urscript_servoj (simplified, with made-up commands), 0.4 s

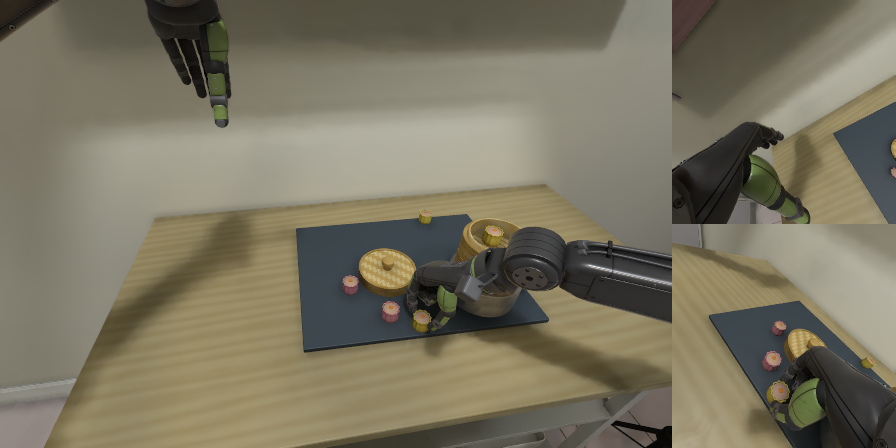R joints 72 81 -84 123 73 -45 30, 413 -269 40, -7 17 -98, 94 34 -1, 15, tips 15 25 124, 15 67 125, 6 43 74, -10 40 66, -21 40 59. L joints 119 7 -79 61 -102 95 -128, 566 5 388, 0 0 -100, -100 0 0, 96, tips 15 12 123, 21 -106 124, 4 -106 125, -13 -107 122, -28 -104 102. Torso joints 337. Base. Camera 106 -25 519, 77 -21 -61, -26 -96 0
right: servoj([1.2583, 1.4184, -1.4628, 2.1509, 1.2818, -0.7823, 0.5217])
right: rq_move(214)
right: set_thumb([0.015, 0.025, 0.124])
right: set_index([0.015, 0.067, 0.125])
right: set_middle([0.006, 0.043, 0.074])
right: set_ring([-0.010, 0.040, 0.066])
right: set_little([-0.021, 0.040, 0.059])
left: servoj([2.0753, 0.1291, -1.3776, 1.0617, -1.7792, 1.6533, -2.2313])
left: rq_move(0)
left: set_thumb([0.015, 0.012, 0.123])
left: set_index([0.021, -0.106, 0.124])
left: set_middle([0.004, -0.106, 0.125])
left: set_ring([-0.013, -0.107, 0.122])
left: set_little([-0.028, -0.104, 0.102])
set_torso([0.337])
set_base([0.000, 0.000, 0.0000])

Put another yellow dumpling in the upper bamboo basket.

right: servoj([1.3319, 1.4349, -1.3871, 2.1711, 1.3920, -0.8968, 0.4981])
right: rq_move(255)
right: set_thumb([0.016, 0.038, 0.121])
right: set_index([0.017, 0.056, 0.122])
right: set_middle([0.006, 0.043, 0.071])
right: set_ring([-0.010, 0.040, 0.063])
right: set_little([-0.021, 0.040, 0.056])
left: servoj([2.0753, 0.1295, -1.3775, 1.0625, -1.7791, 1.6535, -2.2309])
